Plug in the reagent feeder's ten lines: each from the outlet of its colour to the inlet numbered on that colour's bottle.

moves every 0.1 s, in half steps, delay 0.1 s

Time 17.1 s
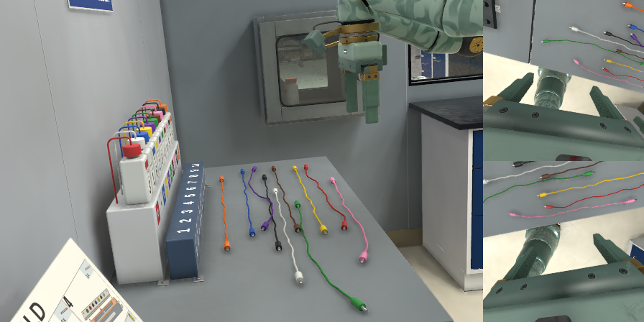C514 R567551568500600501491499600110e635517577 L552543488501600500491500600110e597498433

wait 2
L495500495499502504500
L487502488496506507500
L477504479495508511500
L469504471492512514500
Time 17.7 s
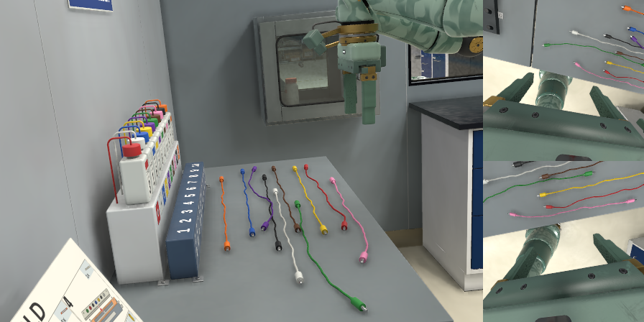C514 R566551568500600501491499600110e635517577 L550543487497600498494502600110e597498433

L459504462488516520500e491492473
L448502457487522525500e489488466
L440498448483526531500
L432492440478532533500
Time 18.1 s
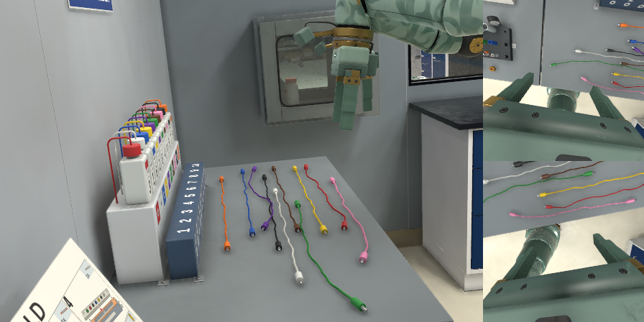C514 R566551568500600501491499600110e635517577 L540544478480598491507511599110e596497427

L425488432472538536500
L418480428467542539500
L415470425460548539500e494480446
L413458424452556541500e497480443
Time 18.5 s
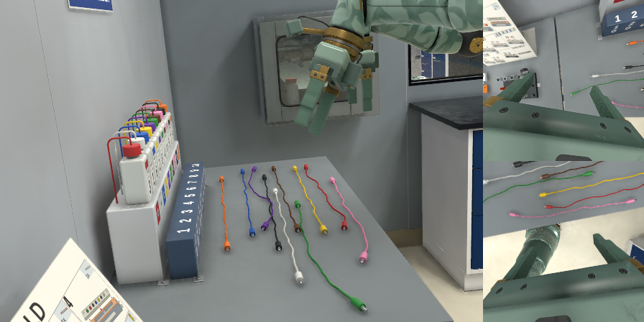C514 R566551568500600501491499600110e635517577 L523541464451585481529536589110e594493417

L417448425441562542500e500478440
L421438433433566542500e501472436
L429430443425568540500e503468437
L440424454415570539500e505466437
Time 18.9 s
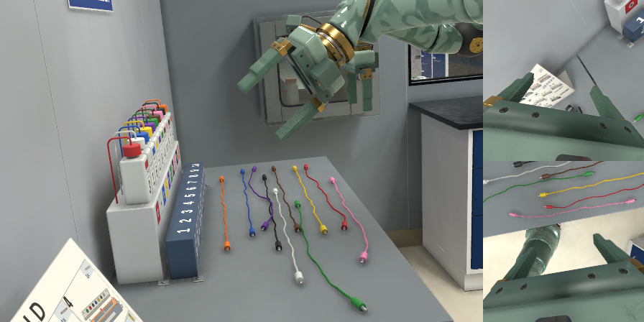C514 R566551568500600501491499600110e635517577 L505529449419556480544579543110e593488405

L455422473405572538500e509464438
L469424492396574538500e510464442
L485430508387574540500e513464445
L502442523383572540500e514464450
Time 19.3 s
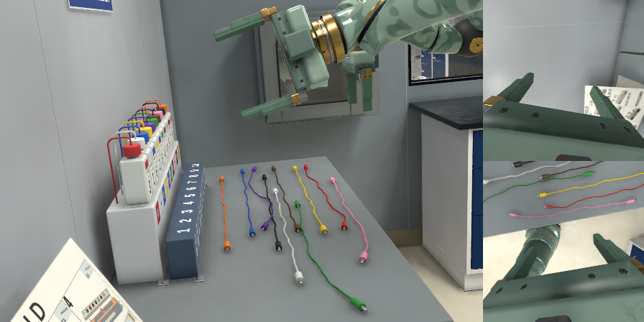C514 R566551568500600501491499600110e635517577 L496513444402522502519589459110e594480392

L520458532381570542500e513464454
L533478538378570545500e514464458
L544498535376568545500e514466462
L553518525375566547500e516466465
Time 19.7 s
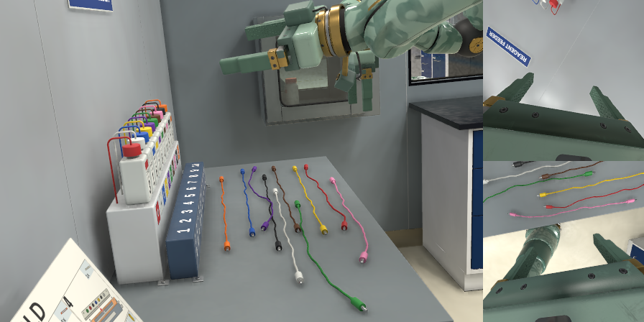C514 R566551568500600501491499600110e635517577 L500506451409510540462520410110e597473382

L559536510379564548500e515466467
L561552490382564546500e517466467
L560564471382562544500e519472470
L556570453387562542500e520474474
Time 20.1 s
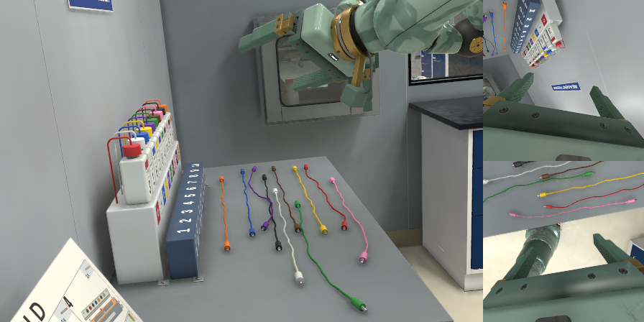C514 R566551568500600501491499600110e635517577 L513515451428530563437435459110e600465375

L554570440393560535500e520472474
L548566424400556533500e518472478
L542560414405556528500e518476478
L536554406411552521500e520480481
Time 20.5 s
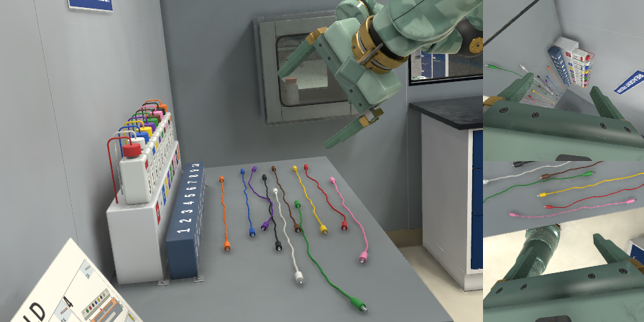C514 R566551568500600501491499600110e635518577 L524530436443560555459420545110e604460369

L530544405419548517500e517482484
L525534407428544513500e516486486
L522524413435538511500e514486487
L516516419442532509500e513488489
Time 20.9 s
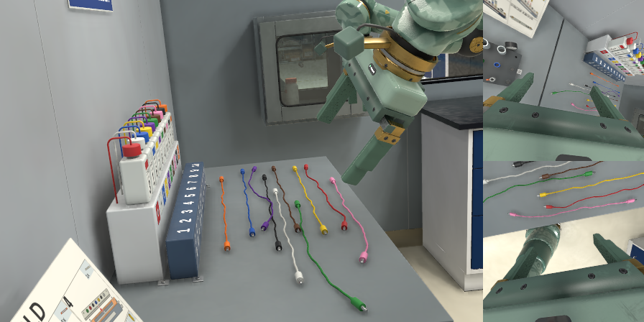C514 R566551568500600501491499600110e635517577 L530539416449580533492458590110e608456365

L513512429451528505500e511490491
L510506442460522502500e508492494
L507504452468518502500
L505500466477512502500
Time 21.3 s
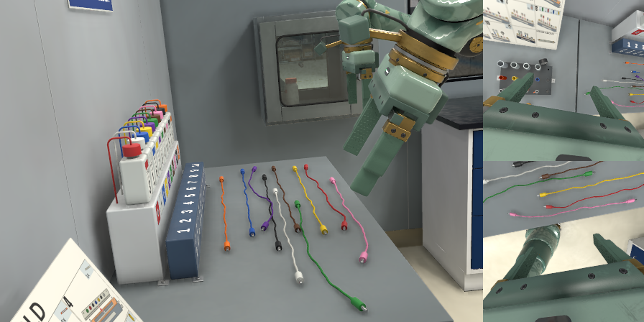C514 R566551568500600501491499600110e635517577 L532541401451586514512491599110e611454363

L504500478485506500500
hold
hold
L499500502500500500500
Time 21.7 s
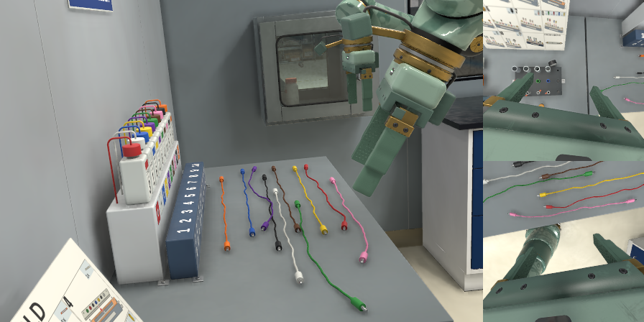C514 R566551568500600501491499600110e635517577 L533542397451587508517500599110e612453362

hold
L502500501
R500500500502498501500
R498502499504496501500
R494504498508492500500
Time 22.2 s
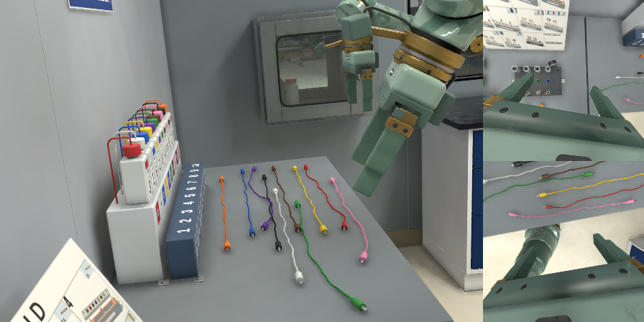C514 R566551568499600502490498600110e635517577 L533542397451587508517500599110e612453362

R490508497511488499500
R486510496515484500500e486504492
R485510496518478501500e483506485
R479510494525474501500e481504485
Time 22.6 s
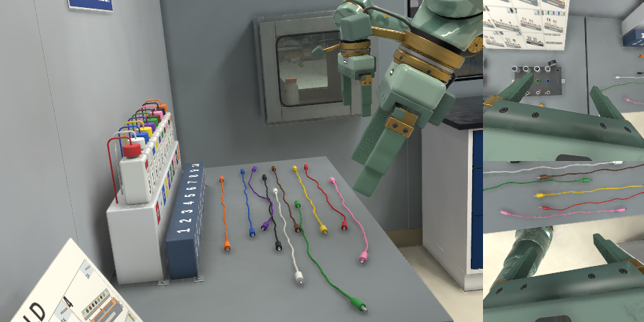C514 R564553568499599511480489597110e633517576 L533542397451587508517500599110e612453362

R474510495529470500500e478502483
R471506494533464501500e474502480
R465500490537460500500e474502480
R458492488543456501500e468500479
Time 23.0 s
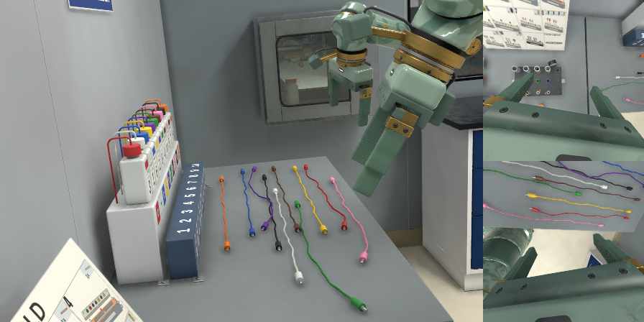C514 R558555567494594532458468585110e628518573 L533542397451587508517500599110e612453362

R452482485549454501500e467498476
R448472479556450501500e468496475
R441458471562446502500e466496472
R436444462567444504500e466494472
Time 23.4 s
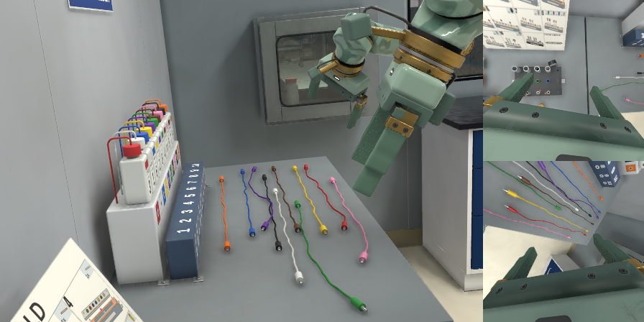C514 R547551563478576561433443547110e621517568 L533542397451587508517500599110e612453362

R433426448575442506500e462492473
R436408431583442508500e462490473
R441392411590444512500e460488470
R454378390597446518500e460484472
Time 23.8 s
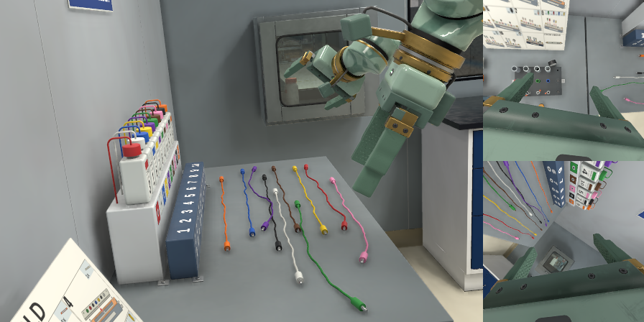C514 R533533550445532577429433478110e613516562 L533542397451587508517500599110e612453362

R470368367608448523500e459482476
R491360344626452531500e457478482
R516362320652462536500e454474496
R544390311678480540500e455470514
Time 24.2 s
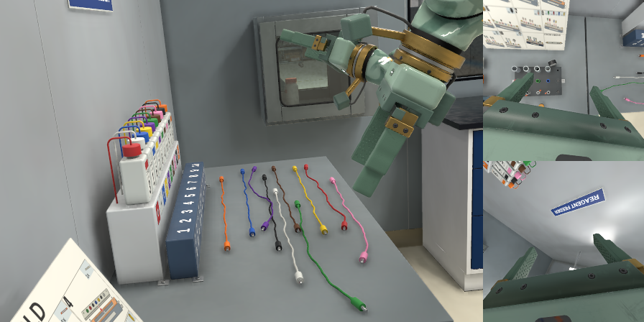C514 R528505519421462548458475412110e604512556 L533542397451587508517500599110e612453362

R560444328686502549500e463468537
R561506361677518557500e469466552
R556558393666528566500e474464557
R551596421660532583500e475460560
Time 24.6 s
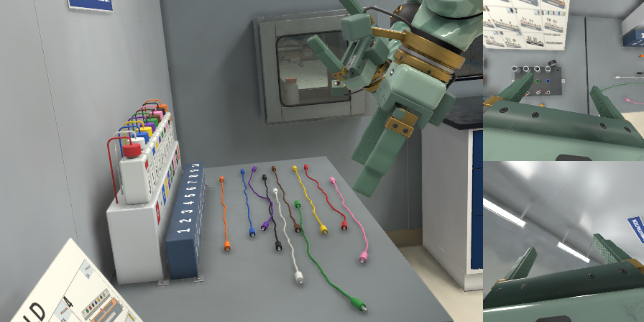C514 R539497485443426465445566450110e596506562 L533542397451587509517500599110e612453362

R553620444655530607500e475456560
R555624467640522634500e472452550
R559602483611504653500e464448532
R559566487577482656500
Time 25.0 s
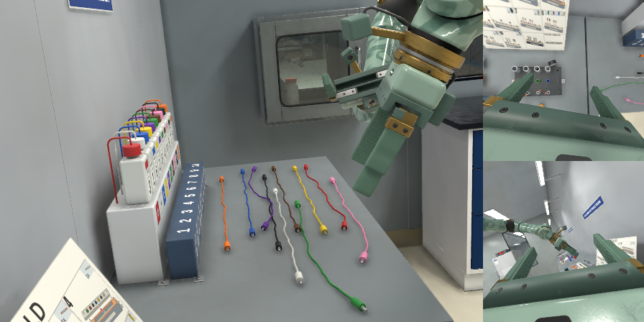C514 R551522473479465409402507520110e591498572 L533542397451587508517500599110e612453362

R560536485548464644500
R562520484526454623500
R566520487515444606500
R565526497512438592500e463462467
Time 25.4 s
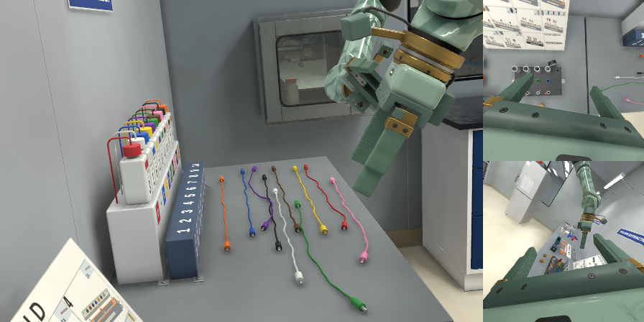C514 R565530470524499403444418487110e583488573 L533542397451587508517500599110e612453362

R562538509513434580500e468464464
R556548524516432571500e469464460
R546554536520430564500e470462457
R532558548524430554500e473462453
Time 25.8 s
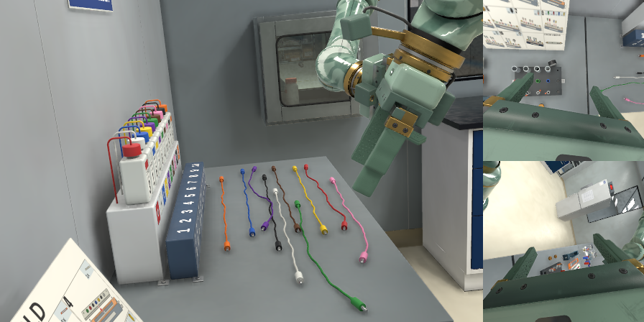C514 R577540473558534426511407466110e576480565 L533542397451587508517500599110e612453362

R515558558528434549500e476462452
R497554565533438546500e480462453
R478546571533440544500e482464453
R461536572534444541500e486464455
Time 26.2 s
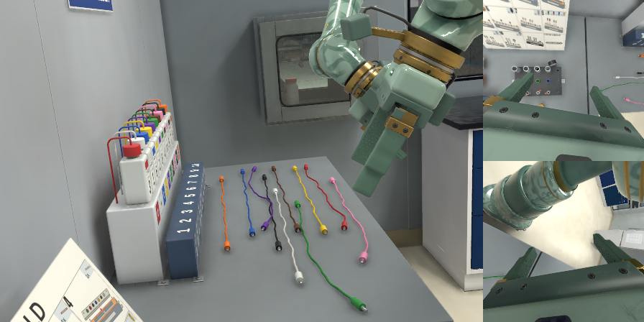C514 R579553486565569468560428465110e571472556 L533542397451587509517500599110e612453362

R448526569535450539500e488466453
R439514564535456539500e490466460
R432504558533458538500e493468465
R430494551530462535500e494468467
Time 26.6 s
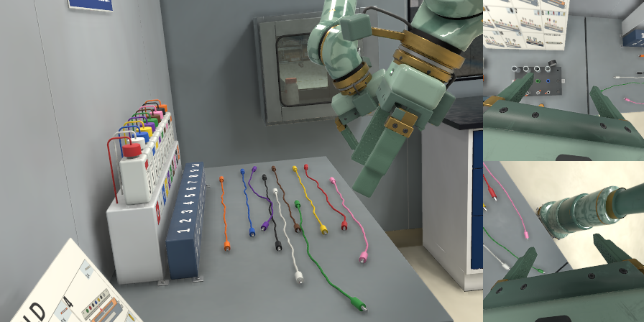C514 R567559502545589509588458478110e568465547 L533542397451587509517500599110e612453362

R430486545528468533500e496472470
R432482537527472530500e498476470
R436478528524474527500e499480473
R446476523521478522500e500482477
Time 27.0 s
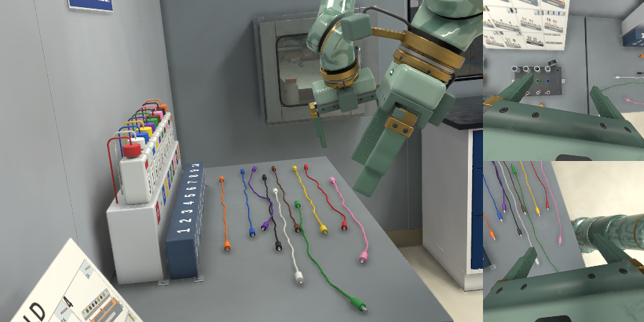C514 R551556511518592535598483495110e567459541 L533542397451587508517500599110e612453362

R453476518517484521500e499484481
R461480514514486518500e500488485
R468482510511488513500e501490490
R478486506508492508500
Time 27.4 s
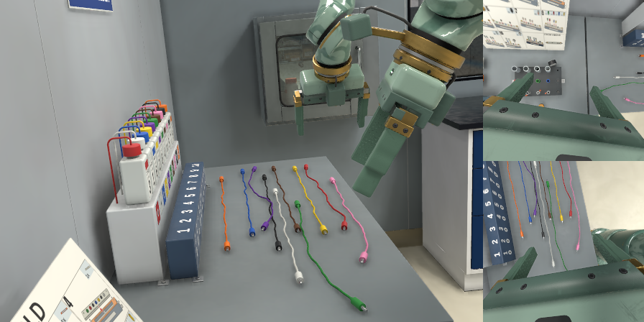C514 R541552515500588547600497507110e567456537 L533542397451587509517500599110e612453362

R489492503505496505500
R498496501
hold
hold
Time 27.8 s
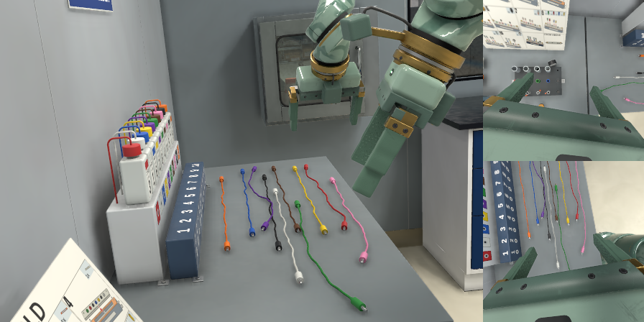C514 R538550516495587550600500509110e567455536 L533542397451587509517500599110e612453362

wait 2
L500498500
hold
Re499502504 Le503504497
L502498501
R500498500e497502503 Le505506495
R500496500e497502503
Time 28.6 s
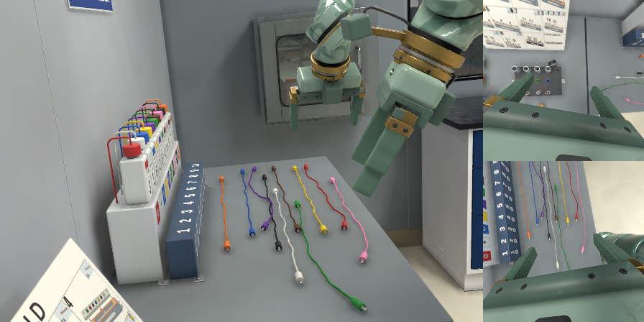C514 R538550516495587550600500509110e567455536 L533541397451587509517500599110e612453362

Re496504505 Le505510495
hold
Re496504505 Le508512494
Re496504507 Le510516494
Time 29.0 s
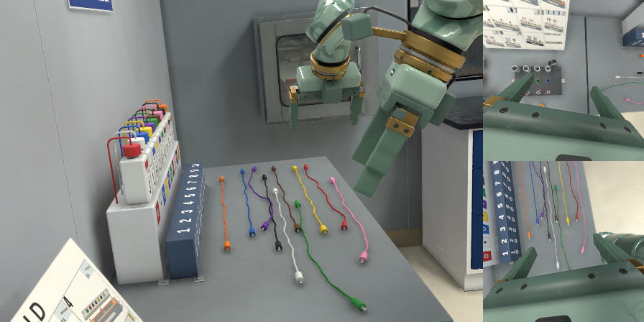C514 R539550516495587550600500509110e566455537 L533541397451587509517500599110e613455361

Re498508508 L502500501e508518492
R500496500e498504508 Le508514494
Re498506508 Le508518494
Re498508508 Le508518494
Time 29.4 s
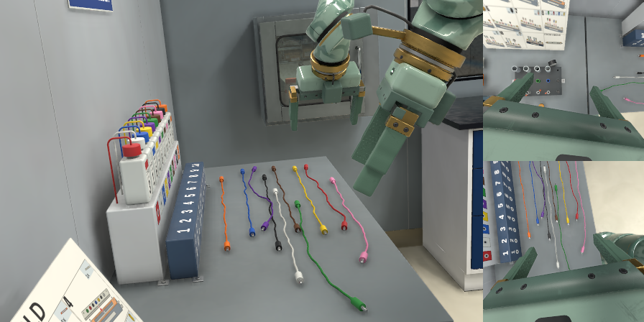C514 R539550516495587550600500509110e566457539 L533541397451587509517500599110e614459360

Re498508508 Le508522494
Re498508508 Le510522492
Re498508506 Le508522492
Re500508506 Le508520494
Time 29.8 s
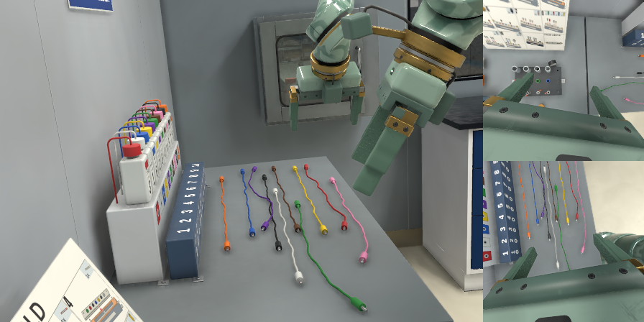C514 R538550516495587550600500509110e565458541 L533541397451587509517500599110e616463358

Re500510506 Le510524494
Re502510509 Le512528495
Re500512508 L500496500e510530494
R502498501e500510506 Le507524496
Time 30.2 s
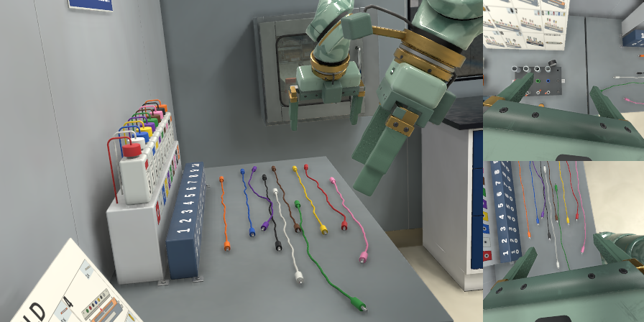C514 R538550516495587550600500509110e565460542 L533541397451587509517500599110e618468357

Re501508504 Le507522496
Re501510504 Le505522495
Re501510504 Le505520497
Re503510505 Le505522497
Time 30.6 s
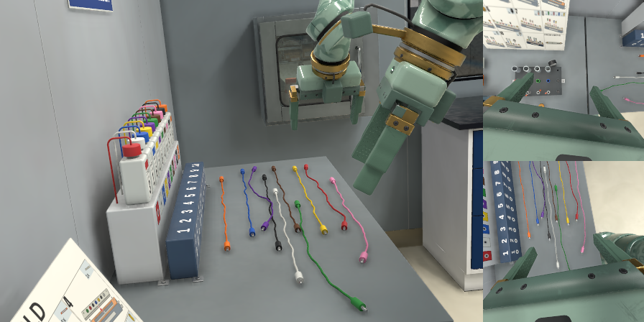C514 R539550516495587550600500509110e565462544 L533541397451587509517500599110e620474356

Re502512507 Le507528496
Re502512507 L502500501e505530495
Re503510505 Le505526497
Re503512505 Le505526497
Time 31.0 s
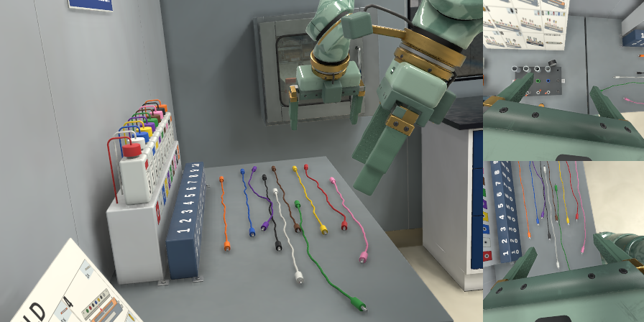C514 R538550516495587550600500509110e566465545 L533541397451587509517500599110e621479355

Re503514505 Le503530497
Re503512505 Le503530497
Re503512505 Le502526499
Re503514505 Le502526499
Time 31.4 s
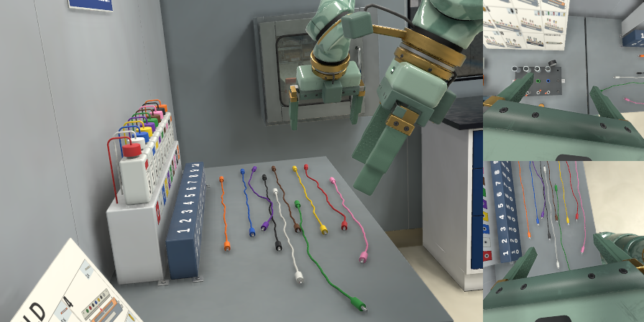C514 R538550516495587550600500509110e567467546 L533541397451587509517500599110e622485355

R502500501500502500500e505514505 Le501530498
Re505514505 Le501532498
Re505516505 Le501532498
Re505516505 Le501532498
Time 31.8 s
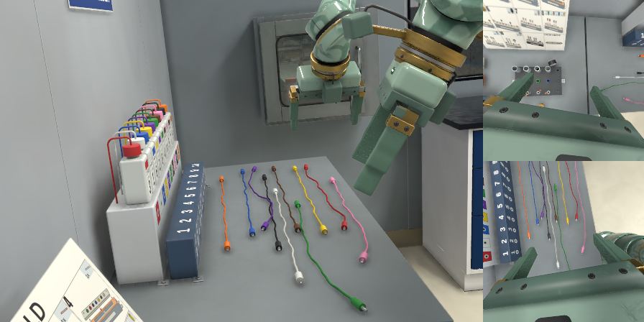C514 R539550516495587549600500509110e567470548 L533541397451587509517500599110e622492354

Re505518505 Le499532498
Re505516504 L500500500e498532499
Re505514504 Le498524499
R502500501e503514503 Le499512502
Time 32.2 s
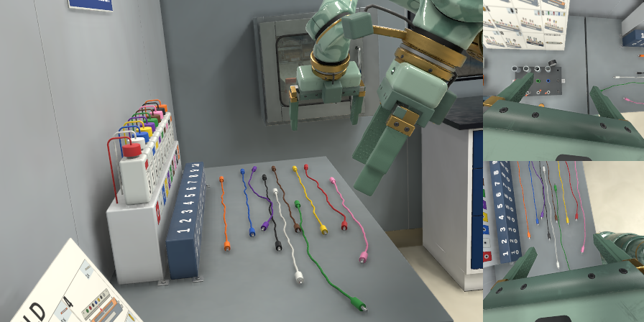C514 R539550516495587550600500509110e569474549 L533541397451587509517500599110e621499354

Re503512503 L501500502e501502502
Re502512501 Le503496505
Re502510501 Le505492505
Re502510501 Le505490505
